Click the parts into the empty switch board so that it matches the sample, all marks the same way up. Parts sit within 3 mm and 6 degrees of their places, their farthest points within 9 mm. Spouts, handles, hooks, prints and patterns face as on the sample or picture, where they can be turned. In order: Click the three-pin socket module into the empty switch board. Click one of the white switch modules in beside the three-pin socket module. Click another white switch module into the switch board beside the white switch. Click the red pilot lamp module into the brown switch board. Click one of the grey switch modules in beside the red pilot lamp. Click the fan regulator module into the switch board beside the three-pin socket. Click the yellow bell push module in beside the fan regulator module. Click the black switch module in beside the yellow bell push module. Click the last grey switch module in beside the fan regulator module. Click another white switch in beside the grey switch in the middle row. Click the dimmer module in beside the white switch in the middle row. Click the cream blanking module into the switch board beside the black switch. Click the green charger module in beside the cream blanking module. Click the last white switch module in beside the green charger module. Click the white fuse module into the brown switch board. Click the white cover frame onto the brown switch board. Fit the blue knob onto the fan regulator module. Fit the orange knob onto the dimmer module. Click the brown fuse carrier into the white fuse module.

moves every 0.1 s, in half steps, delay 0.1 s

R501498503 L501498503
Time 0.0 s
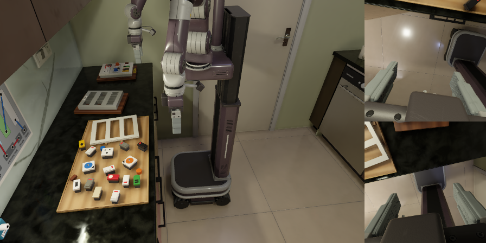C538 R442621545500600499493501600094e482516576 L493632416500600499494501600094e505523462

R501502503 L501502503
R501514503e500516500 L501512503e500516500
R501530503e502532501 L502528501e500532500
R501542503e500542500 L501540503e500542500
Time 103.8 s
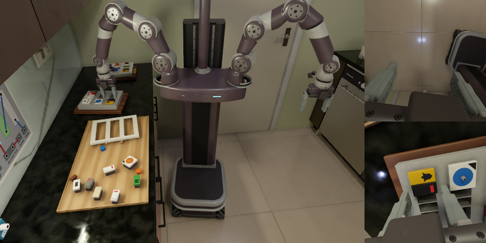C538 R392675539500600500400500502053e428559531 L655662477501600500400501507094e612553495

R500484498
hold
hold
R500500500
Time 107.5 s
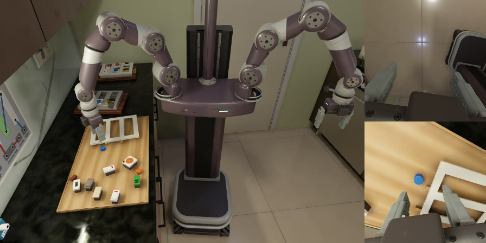C538 R402673444500600501441499581059e436559462 L659662445501600500400501507094e615553464

R508500397498546500500
R510500398498548500500
R508500397498548502500
R508500397498546502500
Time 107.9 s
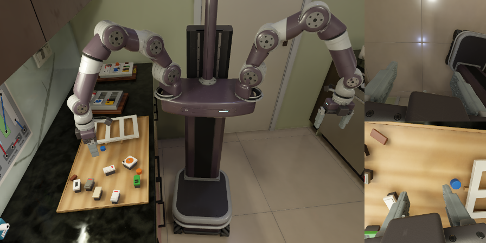C538 R405673421500600501473499596059e438564450 L659662445501600500400501507094e615553464

R509500395498544500500
R510500400498538500500
R508504410498530502500
R507510424498522502500
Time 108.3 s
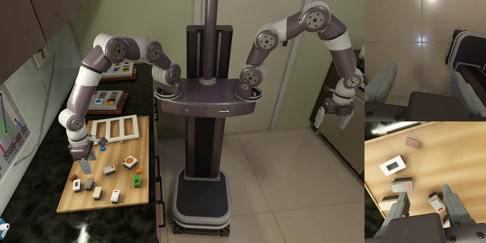C538 R407674402500600501498499600059e440569441 L659662445501600500400501507094e615553464

R505514450498512500500
R501514476
R498508491
hold
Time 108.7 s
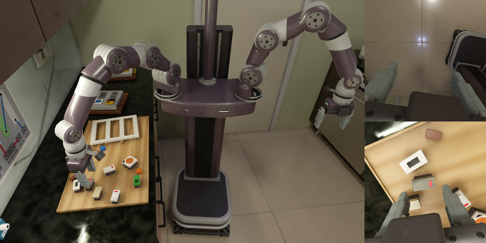C538 R407677392500600501506499600059e440576434 L659662445501600500400501507094e615553464

R500500502
hold
hold
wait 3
R501496504
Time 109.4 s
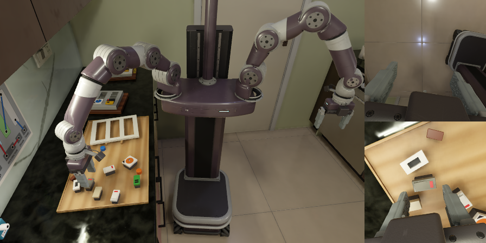C538 R407677392500600500506500600059e440576434 L659662445501600500400501507094e615553464

R501496506
R499498504
hold
hold
R498512500498502500500
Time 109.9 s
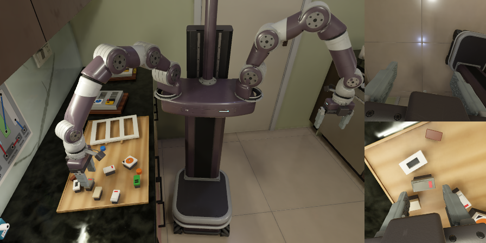C538 R407677392500600500506500600059e440576435 L659662445501600500400501507094e615553464

R498526498498504502500
R498530500
R500528502
R500518502500500500500
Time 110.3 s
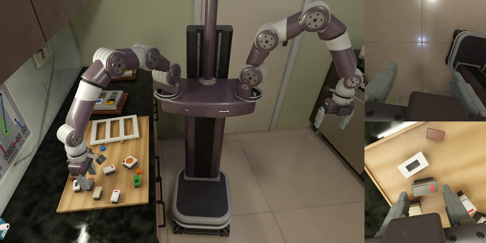C538 R407682392500600500508500600059e439579433 L659662445501600500400501507094e615553464

R500508502
hold
hold
R502498502500500500460
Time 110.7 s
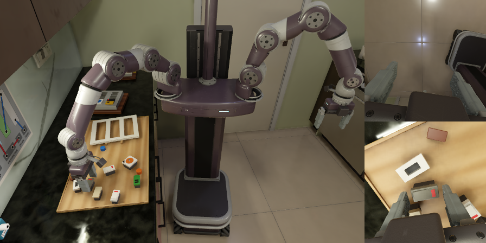C538 R407684392500600500508500600059e438581433 L659662445501600500400501507094e615553464

R502498502500500500460
R500498502500500500460
R500498502500500500490
R500494502500500500490
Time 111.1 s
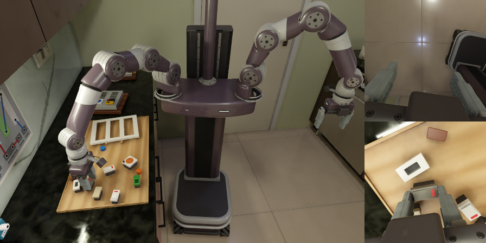C538 R407684392500600500508500600045e438581433 L659662445501600500400501507094e615553464

R500478502500500500490
R499458504
R497434514
R496422528500498500500
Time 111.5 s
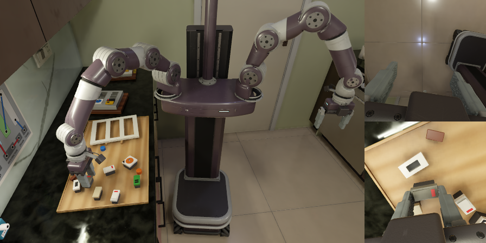C538 R407676393499600500508500600045e440575435 L659662445501600500400501507094e615553464

R489440561500492498500
R482466592500486498500
R479486606500480500500
R480496610502474500500
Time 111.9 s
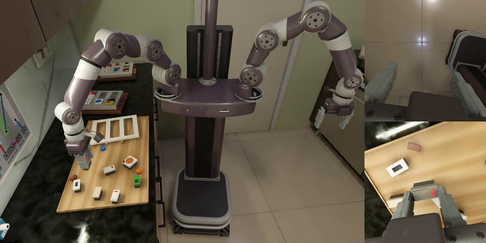C538 R403667410500600499498501600045e440564447 L659662445501600500400501507094e615553464

R480500610502468498500
R480500608502464498500
R478500608502462500500
R478500610502462500500
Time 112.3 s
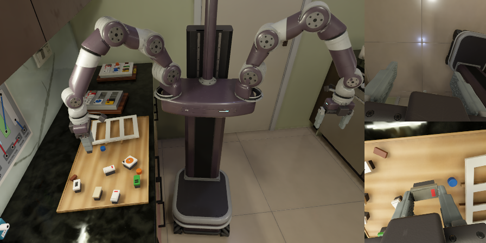C538 R399667430500600499476501597045e438560456 L659662445501600500400501507094e615553464

R480500610502462500500
R480500610502462500500
R478500608502462500500
R478500610502460500500
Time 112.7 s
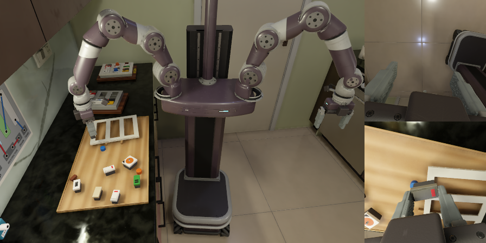C538 R394667454500600499449501586045e436557469 L659662445501600500400501507094e615553464

R480500610502460498500
R480500608502462500500
R478500608502462500500
R478500608502462500500
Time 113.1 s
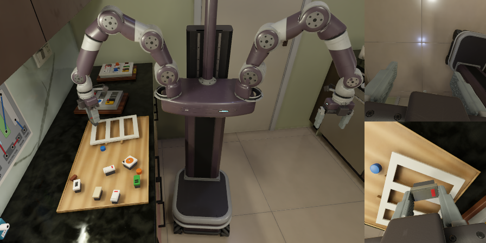C538 R390668477500600499427501568045e433556481 L659662445501600500400501507094e615553464

R478500608502462500500
R478500610502462500500
R478500610502460500500
R478500608502460500500
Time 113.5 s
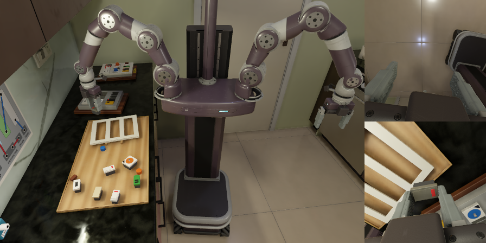C538 R385668501500600499410500544045e431558493 L659662445501600500400501507094e615553464

R478500608502462500500
R478500610502464500500
R478502610500466500500
R479502606502472500500
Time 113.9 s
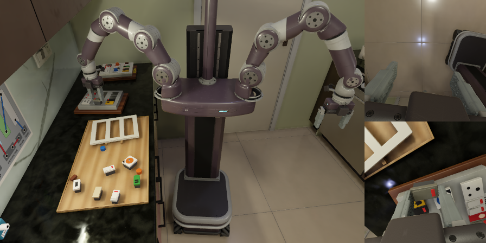C538 R380668524500600499402500518045e428562506 L659662445501600500400501507094e615553464

R481506598502478500500
R484512582502484500500
R488516555502492502500
R494518527
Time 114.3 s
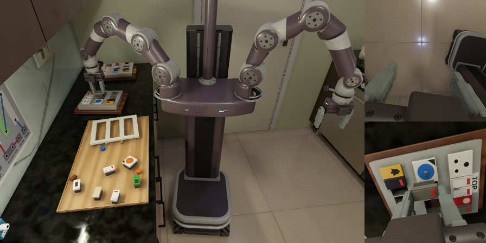C538 R376670545500600499400500503045e425571519 L658662446501600500400501507094e615553464

R498512510
hold
hold
hold
hold
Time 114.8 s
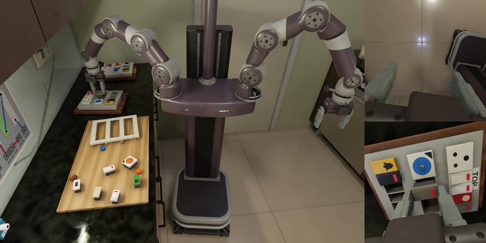C538 R376672546500600500400500503045e424573520 L658662446501600500400501507094e615553464

hold
R501500496
R501500494
R501498496
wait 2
R498502500
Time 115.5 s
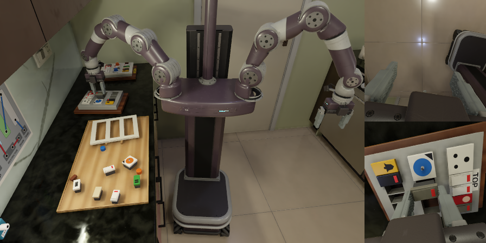C538 R376672546500600500400500503045e424573519 L658662445501600500400501507094e615553464

R498506502
R498512502
R500514500500498500500
R500514498
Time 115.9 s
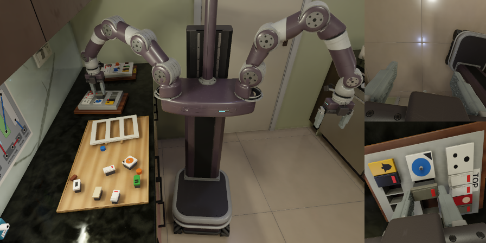C538 R375673546500600500400500503045e423574520 L658662445501600500400501507094e615553464

R500512498
hold
hold
hold
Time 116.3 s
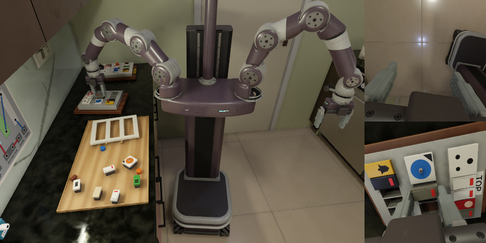C538 R375676546500600499400500502045e423576520 L658662446501600500400501507094e615553464

R502508498
R500518498
R500526498
R500532498
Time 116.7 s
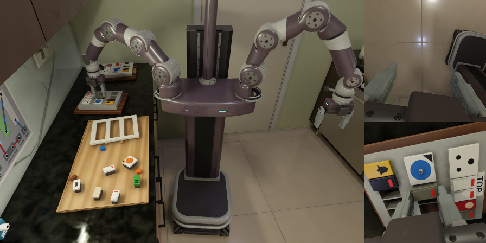C538 R375677546500600499400500502045e422577521 L659662445501600500400501507094e615553464

R502532498
R502536498
R502530498
R502524498
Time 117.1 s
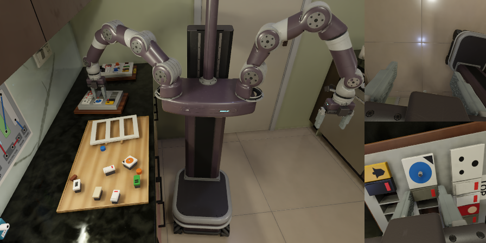C538 R375680546499600499400499502045e421579521 L659662445500600500400500507094e615553464

R502510498
R502498498
R502494498
hold
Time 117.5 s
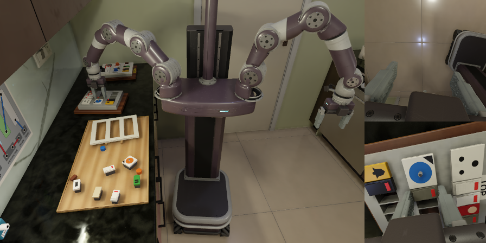C538 R375680546499600499400499502045e422578521 L658662446501600500400501507094e615553464

hold
R502494498500500498510
R502494498500500498509
hold
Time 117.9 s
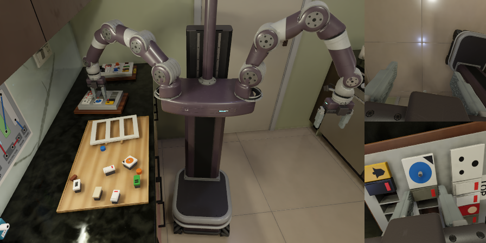C538 R375680546499600500400499502054e422578521 L658661446501600500400501507094e615553464

hold
R500496498
R501480494
R505466485500500500506
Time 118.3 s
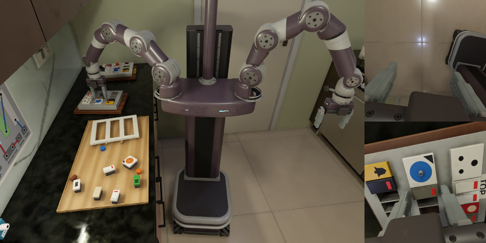C538 R375678546500600500400500502054e422577520 L658662446501600500400501507094e615553464

R517468450
R529480412500498500500
R535490395500494500500
R536496393500492498500
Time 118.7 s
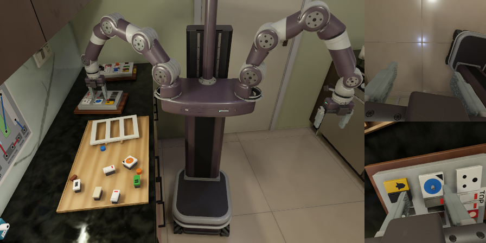C538 R380674533499600500400499501060e425570514 L659662446501600500400501507094e615553464

R536498393498490498500
R536500393498488500500
R538500394498486500500
R538498394498486500500
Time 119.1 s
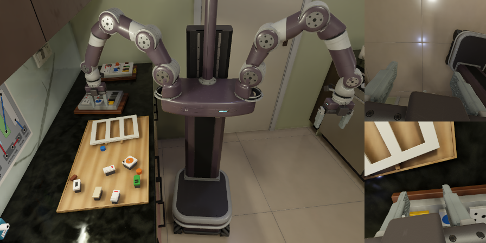C538 R387673510500600500400500493060e428562502 L658662445501600500400501507094e615553464

R536498393498488500500
R536500393498488498500
R535500395498486500500
R535500395498486500500
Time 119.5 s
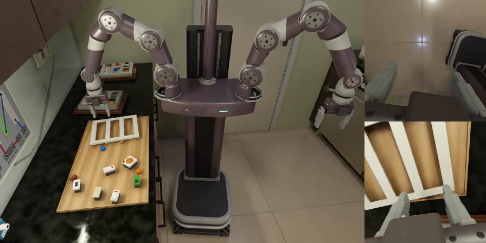C538 R395673487500600500401500483060e432558489 L659662445501600500400501507094e615553464

R535498395498488500500
R535498395498488500500
R535500395498486500500
R536500393498486500500
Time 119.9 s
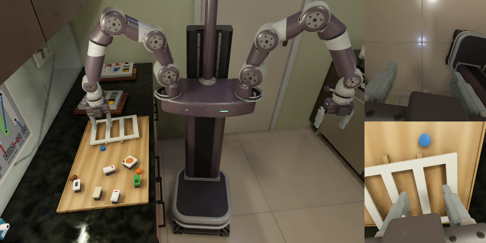C538 R403673464499600500403500474060e436556476 L659662445501600500400501507094e615553464

R536500393498488500500
R533500395498488498500
R533500395498488500500
R533500395498488500500
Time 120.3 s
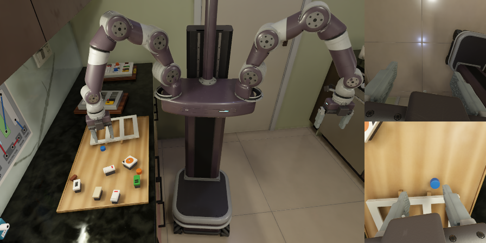C538 R410673441500600501406500465060e441557463 L659662445501600500400501507094e615553464

R533498395498488500500
R535500395498490500500
R532506403496492499500
R526512418496494499500
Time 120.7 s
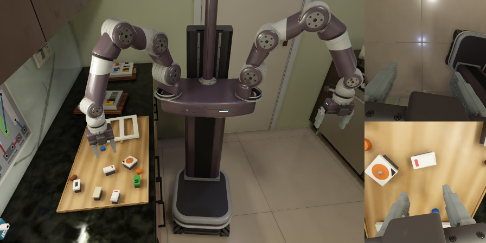C538 R418673419499600501409500458060e445560450 L659662445501600500400501507094e615553464

R518516447
R508516473498498500500
R502512490
R500504498
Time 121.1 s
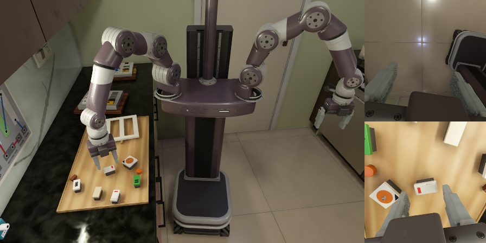C538 R422677409500600500410500456060e447564443 L659662445501600500400501507094e615553464

R500500500
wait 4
R499498504
hold
hold
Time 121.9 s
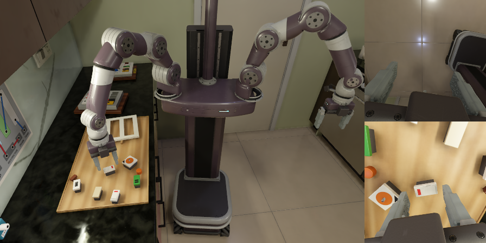C538 R422677409500600500410500456060e447565442 L659662445501600500400501507094e615553464

hold
R499512504
R499526504500500498500
R498532502
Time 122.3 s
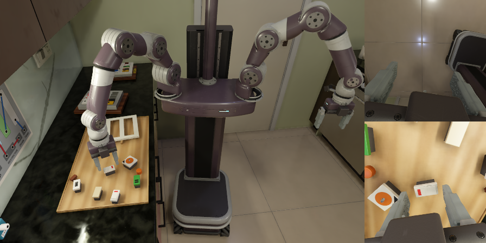C538 R422679409500600500410500455060e447566442 L659662445501600500400501507094e615553464

R498530502
R500518502
R502508502500500500460
R502500502500500500460
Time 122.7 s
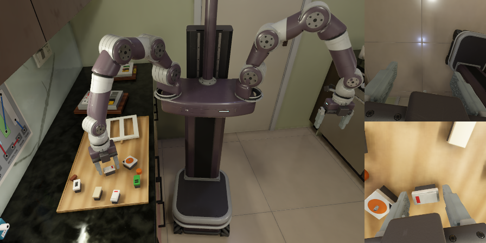C538 R421685409501600500410501456059e444570440 L659662445501600500400501507094e615553464

R500498502500500502460
R500498500500500502490
R500496500500500500490
R500480502500500500490
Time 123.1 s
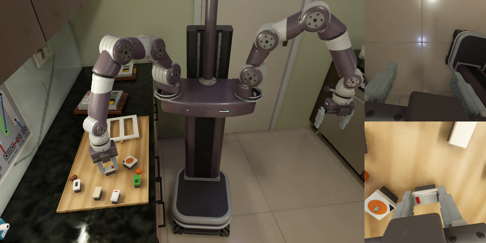C538 R422684409500600500410500456045e445570440 L659662445501600500400501507094e615553464

R497460503
R497436512500502500500
R493424523500506498500
R485438552500516498500
